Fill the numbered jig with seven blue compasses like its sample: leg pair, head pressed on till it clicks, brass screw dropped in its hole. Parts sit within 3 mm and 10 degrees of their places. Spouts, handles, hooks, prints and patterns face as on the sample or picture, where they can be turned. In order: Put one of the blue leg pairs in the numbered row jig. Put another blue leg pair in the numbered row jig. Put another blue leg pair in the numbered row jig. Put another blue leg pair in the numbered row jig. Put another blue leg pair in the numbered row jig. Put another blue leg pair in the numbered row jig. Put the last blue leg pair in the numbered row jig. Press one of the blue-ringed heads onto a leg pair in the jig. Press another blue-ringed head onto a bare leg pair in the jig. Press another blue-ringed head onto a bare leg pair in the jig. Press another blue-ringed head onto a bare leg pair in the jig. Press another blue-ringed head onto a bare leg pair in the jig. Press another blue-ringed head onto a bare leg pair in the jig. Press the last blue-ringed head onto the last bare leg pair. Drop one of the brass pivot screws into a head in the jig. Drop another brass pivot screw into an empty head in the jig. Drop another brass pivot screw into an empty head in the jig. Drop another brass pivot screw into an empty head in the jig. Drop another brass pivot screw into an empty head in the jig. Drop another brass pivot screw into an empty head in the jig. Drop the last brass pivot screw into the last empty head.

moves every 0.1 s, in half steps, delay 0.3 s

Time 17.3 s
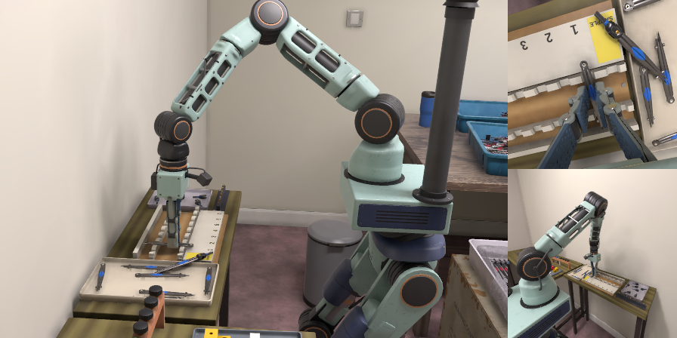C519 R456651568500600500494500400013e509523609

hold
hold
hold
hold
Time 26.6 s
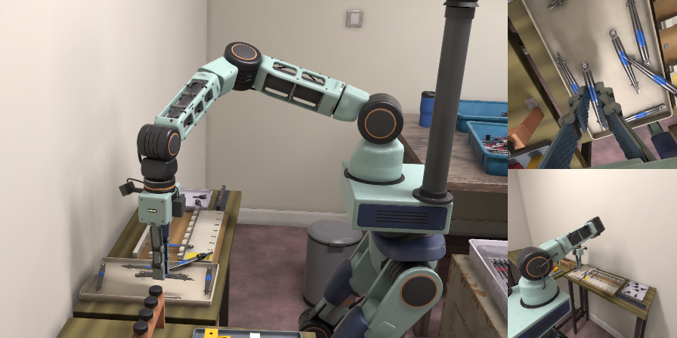C519 R456643523500600500526500597013e494546598

R503490549500570500500e520470532
R504496554500570500500
R503498552500570497500
R503500552500570497500
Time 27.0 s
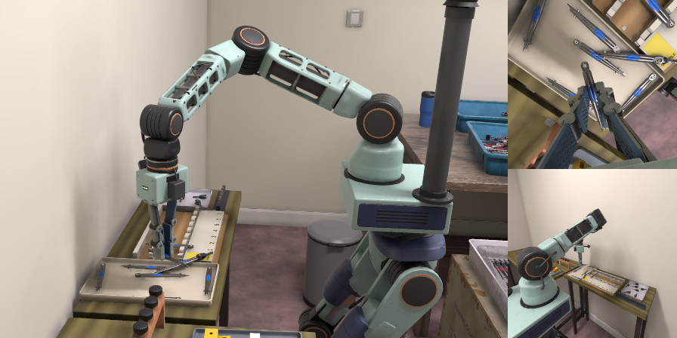C519 R456637532500600500571500570013e499538605

R503502552500570500500e521474527
R504500554500570500500
R504500551499570498500
R503500552499570498500
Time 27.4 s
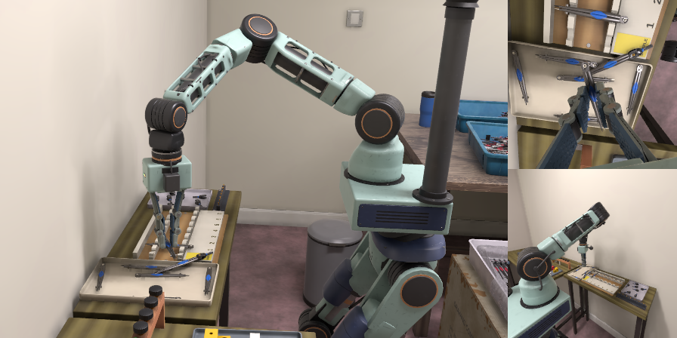C519 R457637543500600500597500524013e504531610

R503500552502570499500e524474517
R504500551502570499500
R503500552500568500500
R503500552500568500500
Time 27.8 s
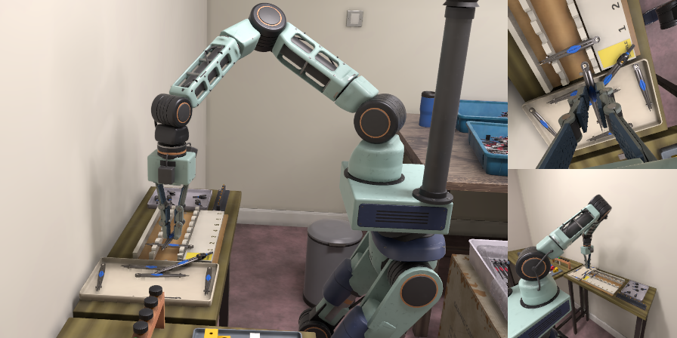C519 R458637555500600499596500471013e509525615

R504502554500570500500
R503508549500570500500e519484509
R502516548500570500500
R503526542499570498500
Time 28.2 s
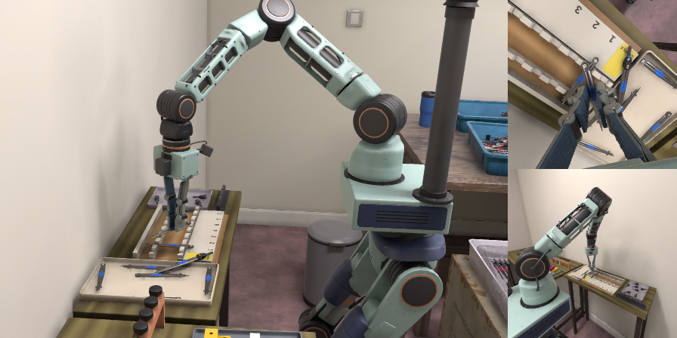C519 R459637566499600500567500426013e515519616

R502534528500564500500
R502534516500554500500
R500528507500540500500
R500516503500524500500
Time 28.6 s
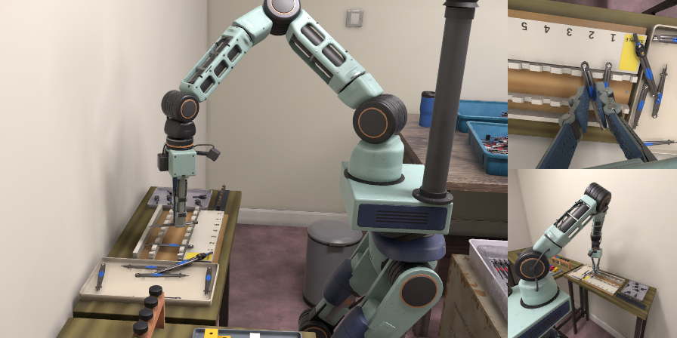C519 R459643577499600500515500401013e516518616

R500506500
hold
hold
R499500498500500500500
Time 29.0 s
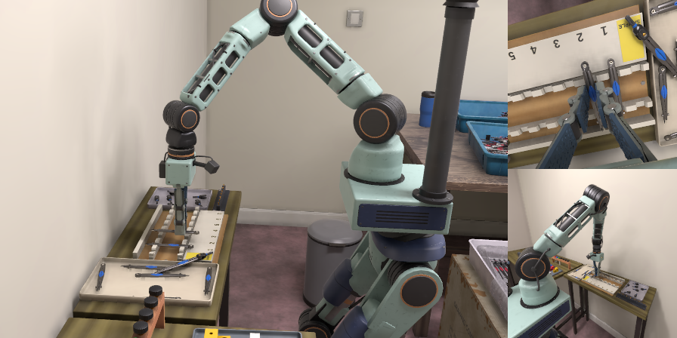C519 R460647578499600500495500400013e515518614

R494506499
R487518499500498500500
R486524500e482524506
R493520500
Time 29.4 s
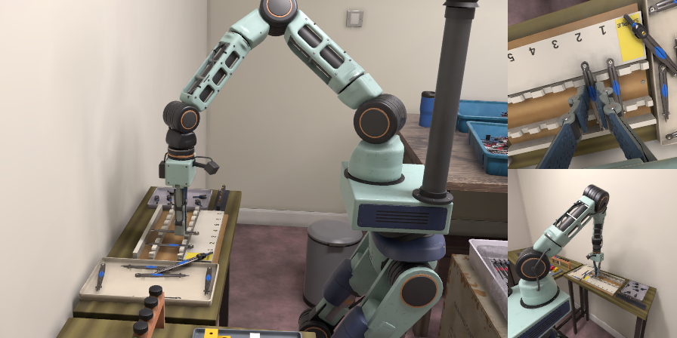C519 R459647578499600500495500400013e514519614

R498514501
hold
hold
hold
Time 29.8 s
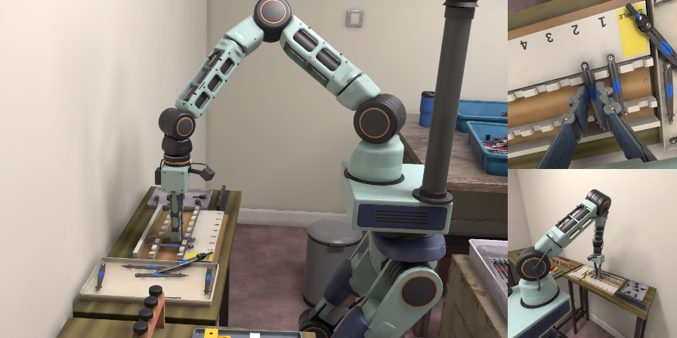C519 R457652578499600500496500400013e511522614

hold
R500502500500498500510
R500502500500498500505
R500502500500500500500
hold
R500490500
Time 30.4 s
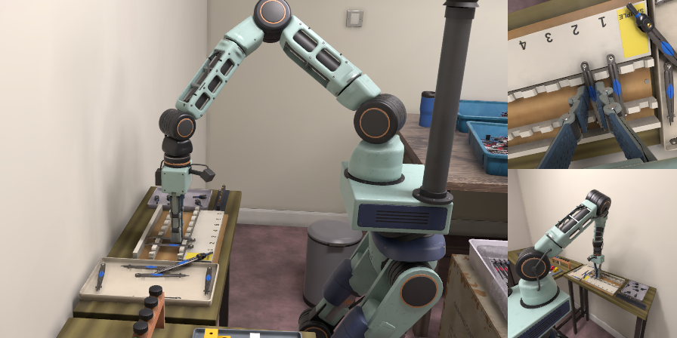C519 R457652578500600500497500400015e511523614

R500476500
R500460486
R498448460
R494454426500498500500
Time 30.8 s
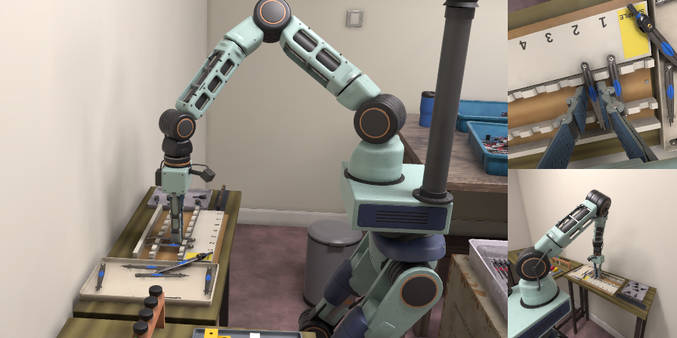C519 R457650578500600500496500400018e512521614

R492478395e477506447
R491494374500498500500e465520434
R493500370e465526427
R492500375500498500500
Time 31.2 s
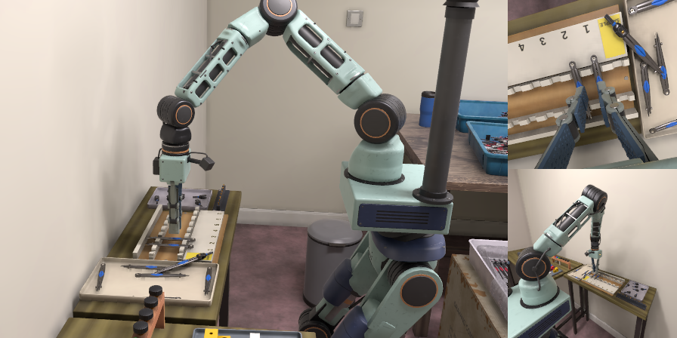C519 R456641566499600500497500400018e512519607

R492500371499496498500
R492508378
R492518381498498501500
R494528409498498501500e479544439
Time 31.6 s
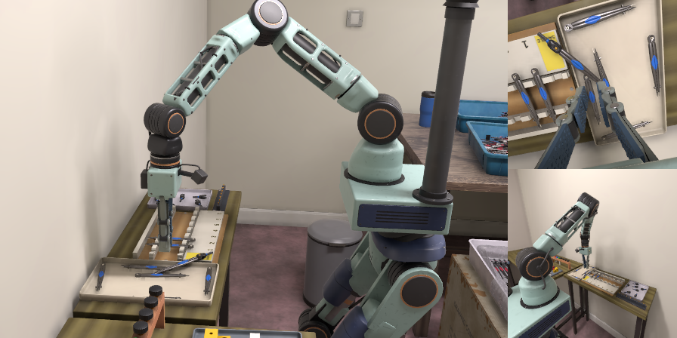C519 R454641538500600501499501400018e504525590

R498538452e482538468
R498534484
hold
R498502501
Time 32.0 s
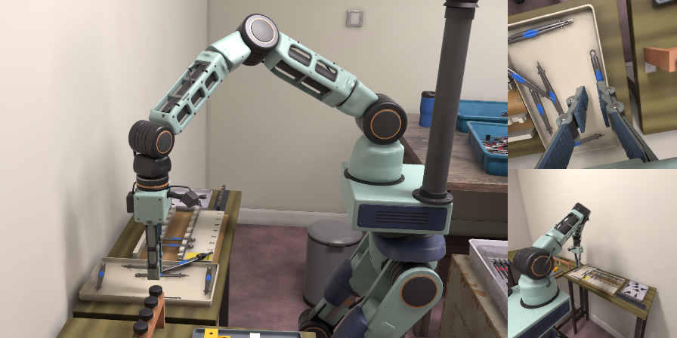C519 R453645515501600501500501400018e499535576

hold
hold
hold
R504504512
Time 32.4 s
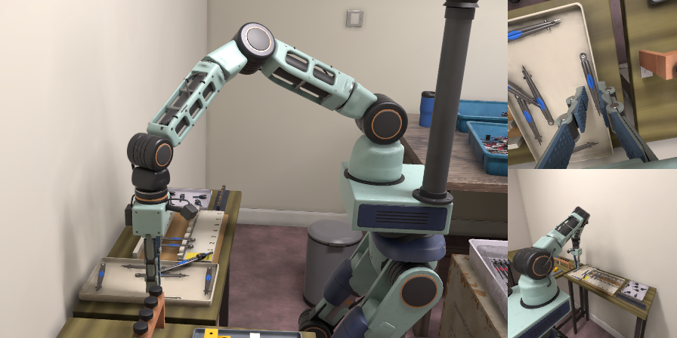C519 R453649514500600500500500400018e499536575

R506510525
R505518524
R504526512
R502524503
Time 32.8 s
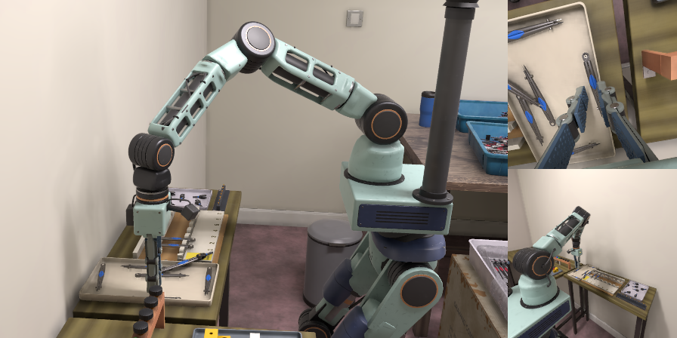C519 R453650517500600500500500400018e499535577

R500516503
R500508510
R501504519
R500504524
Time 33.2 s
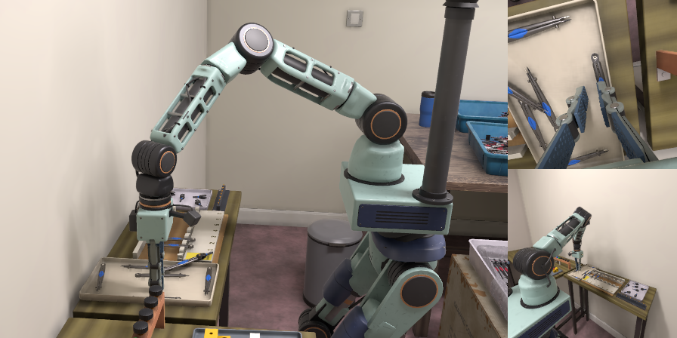C519 R454654519500600500500500400018e498536578

R500500524
R499484513
R498466497
R497470478
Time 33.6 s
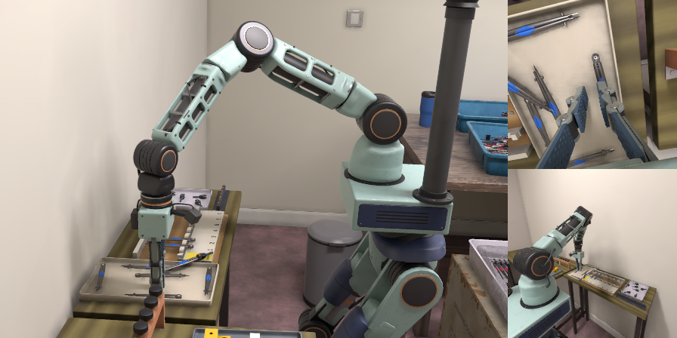C519 R454654523500600500500500400018e499535580

R494488467e497508482
R497498475e494512487
R499500491
hold
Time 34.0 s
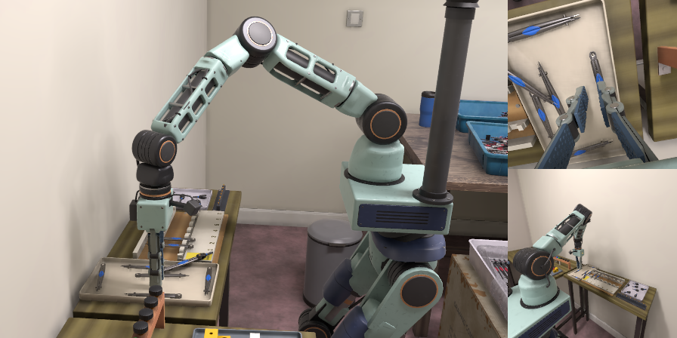C519 R453649520500600500500500400018e499534579

hold
R508518501
R516532501
R510532500
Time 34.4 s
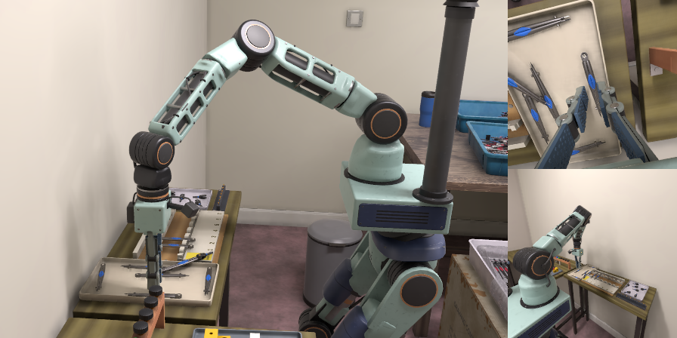C519 R453649518500600500500500400018e499535578

R504524499
hold
R500504500
hold
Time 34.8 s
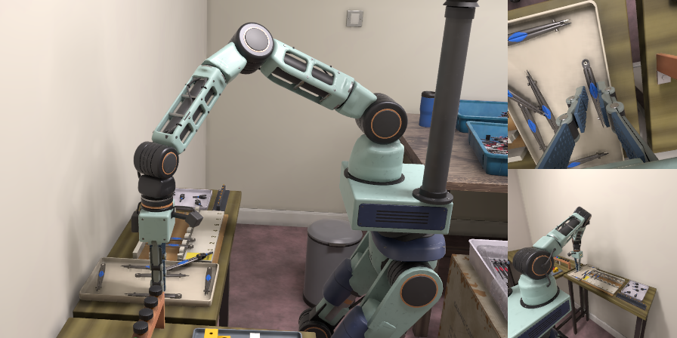C519 R455655518500600500500500400018e498536577

hold
R500502500500500500491
hold
hold
hold
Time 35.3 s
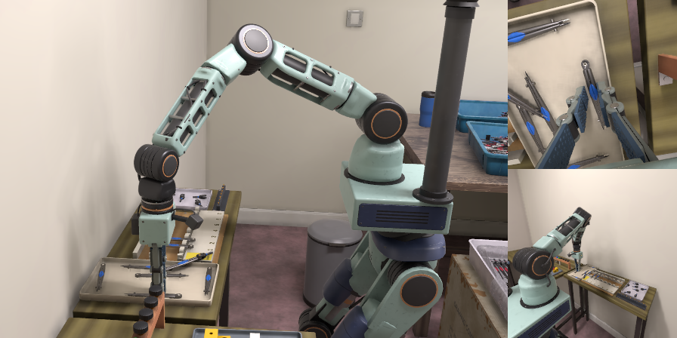C519 R455656519500600500500500400017e498537577

hold
R500502500500500500495
R499494498
R499480498
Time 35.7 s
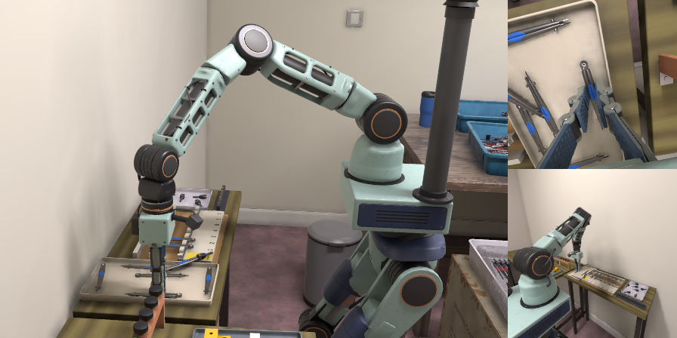C519 R455656519500600500500500400013e498537577

R501458504
R502438516
R503436542
R505454580500502500500e525456566
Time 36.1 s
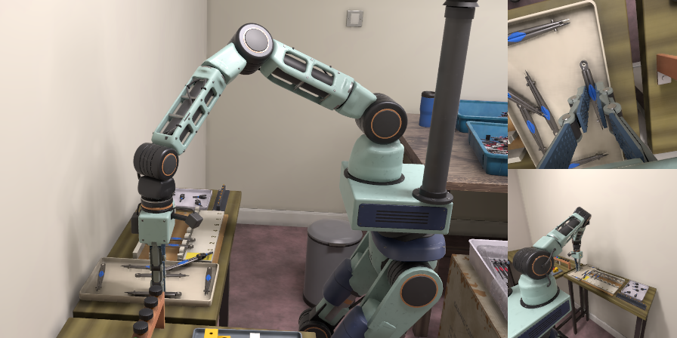C519 R455653518500600500500500400013e499534578

R506474609500504500500e525460580
R508492619e526468578
R507500620500502497500e528472574
R507500620502502499500e530478570
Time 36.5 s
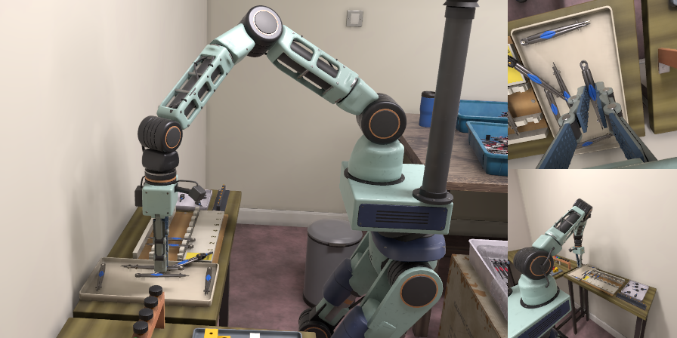C519 R456641531499600500499500400013e505524590

R507500620502504499500
R507500617
R507504617
R508512612500502500500e529496558
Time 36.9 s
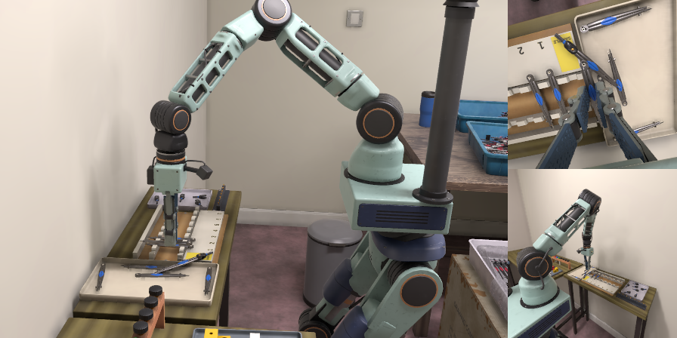C519 R458641558500600500498500400013e512518606

R505520587e518504546
R503528549503502500500e499512523
R499526520e492512506
R501514504e494506499
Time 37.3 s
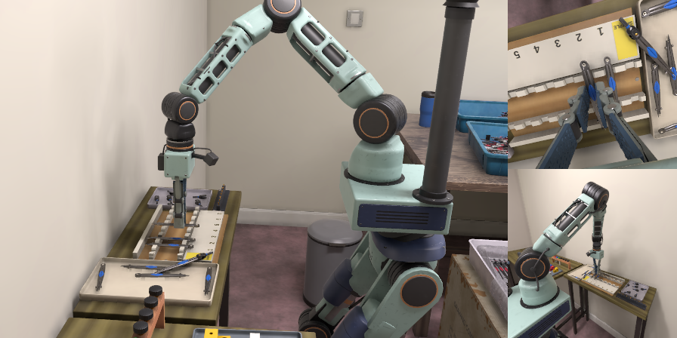C519 R460642583500600499495499400013e518517619

Re498500497
hold
R499500498
hold
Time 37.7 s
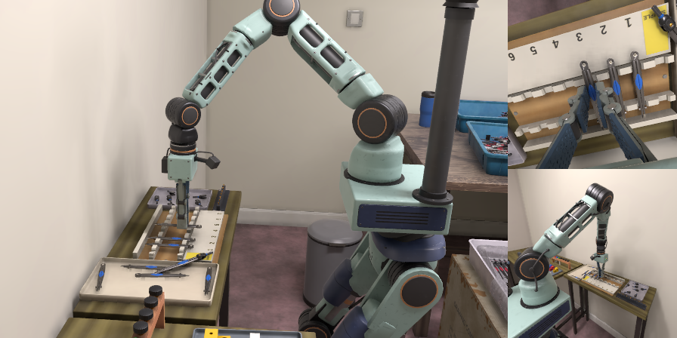C519 R460647587500600500495500400013e517518620

R497502500
R490512500
R483522500
R487524499500502500500
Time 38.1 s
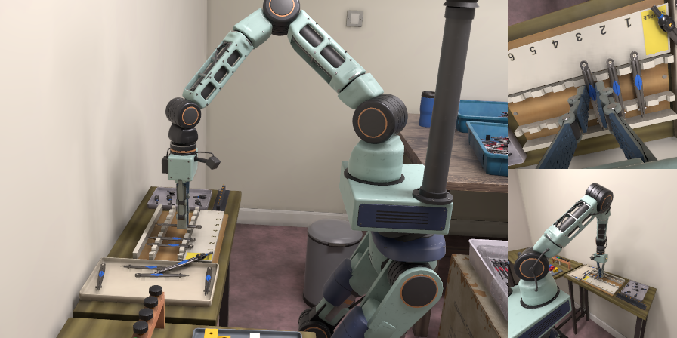C519 R460647587500600500495500400013e517519620

R496518498
R499508498
hold
hold
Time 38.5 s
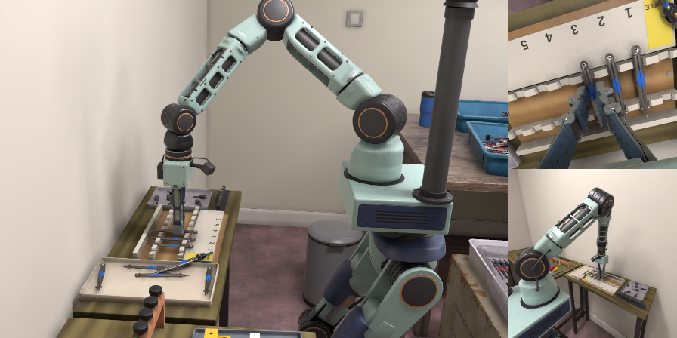C519 R457651587500600500494500400013e513522619

R501500502499500498510
R501500502499500498505
hold
hold
R499498498
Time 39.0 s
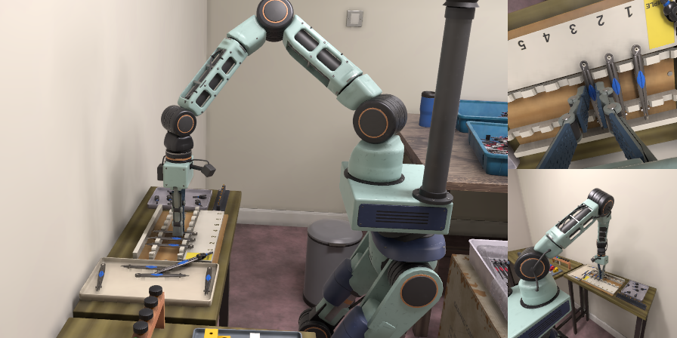C519 R457652587500600500494500400018e513523619

R500486500
R500470497500496500500
R507458485500480500500
R515452470500460500500
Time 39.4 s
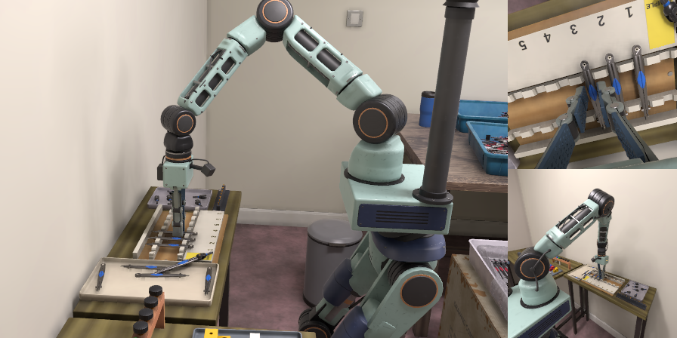C519 R457651587501600500494500400018e514522619

R527464444501442502500
R534480424501434502500e501492487
R539494413500430500500
R541500412499428498500
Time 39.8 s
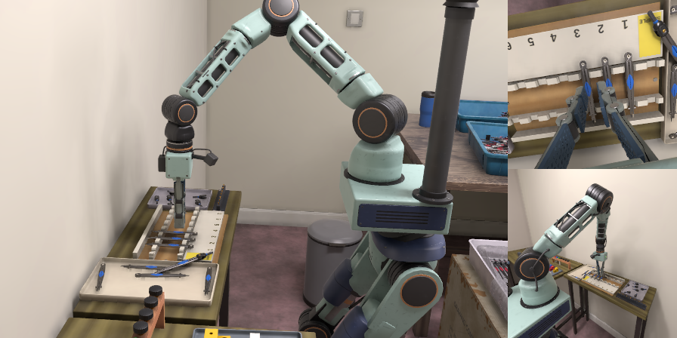C519 R459642582500600500515500401018e518517618

R541500412499432498500
R542500411500432500500
R542500411500430500500e478514472
R539502413500430500500e473522472
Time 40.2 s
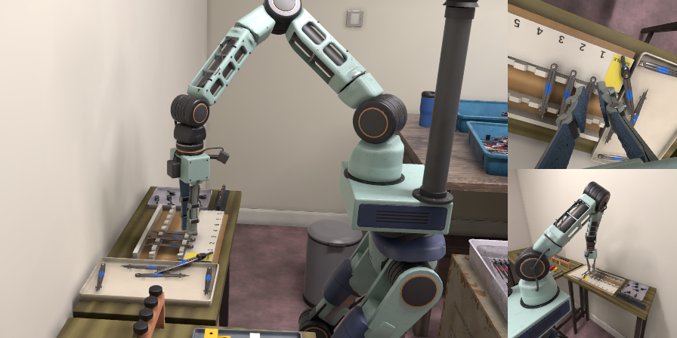C519 R468641563500600500564500423018e515518613

R536518423500434500500
R533530432500438500500
R520536456499452498500
R507532483497468500500
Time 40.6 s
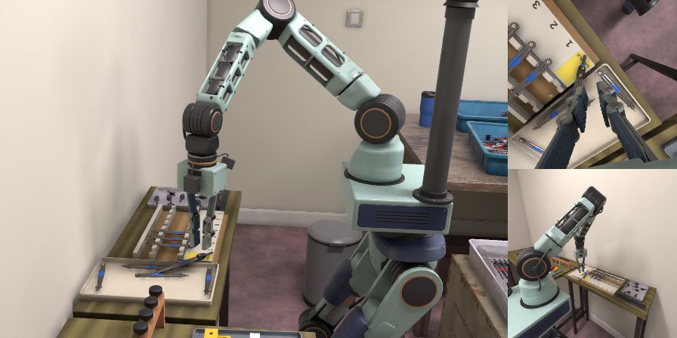C519 R477641544500600500594500466018e509522606

R500520497498486501500
hold
R500500500500500500500
hold
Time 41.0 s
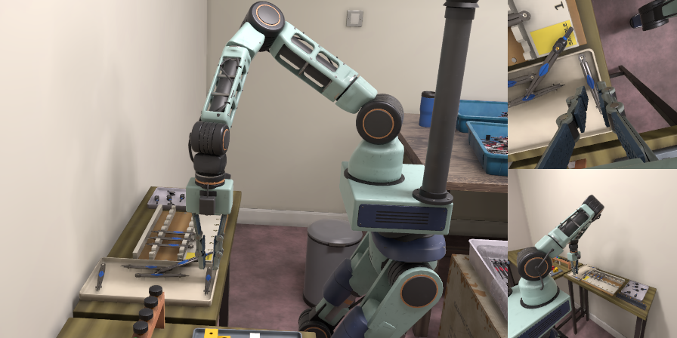C519 R480648536500600500600500498018e505527602

hold
R490514503500498500500
R479528505
R485530503500498500500e484526502
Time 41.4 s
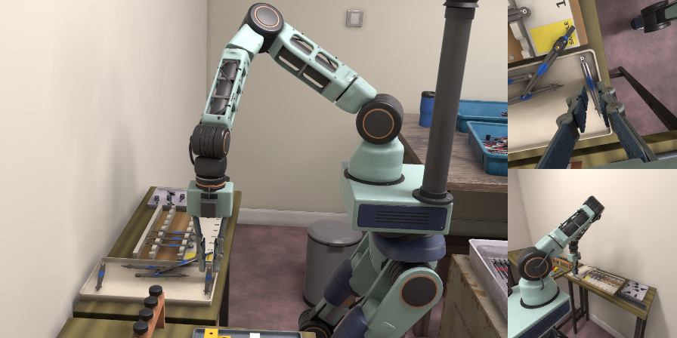C519 R480649536500600500600500499018e505527602

R493524500
R490512500
R483504500
R478504501
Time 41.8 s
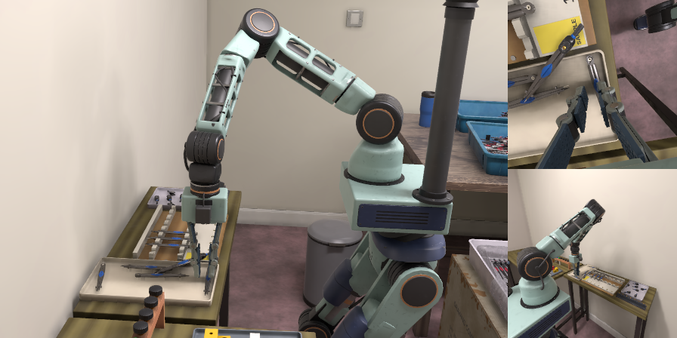C519 R477654537500600500600500500018e501532602

R480502499
R487486499
R500470500
R515470497
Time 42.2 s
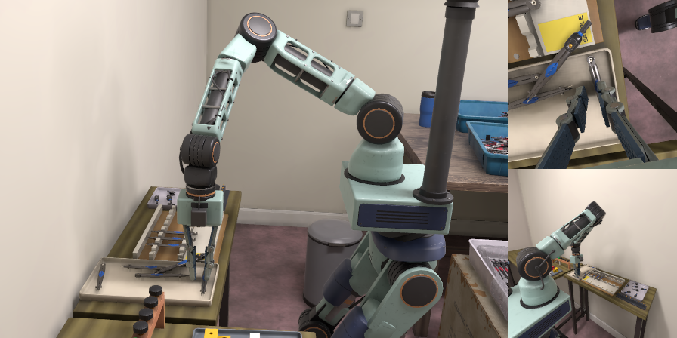C519 R474654537500600500600500500018e501533602

R523484494
R515496494
R506498498
hold
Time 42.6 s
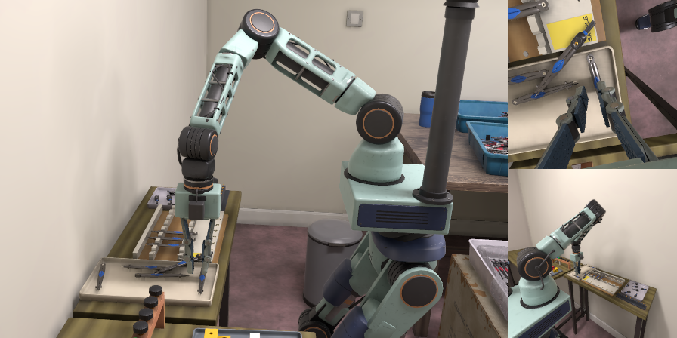C519 R475649536500600500600500500018e503529602

hold
R497518507
R496534512500498500500
R499532508e489522508
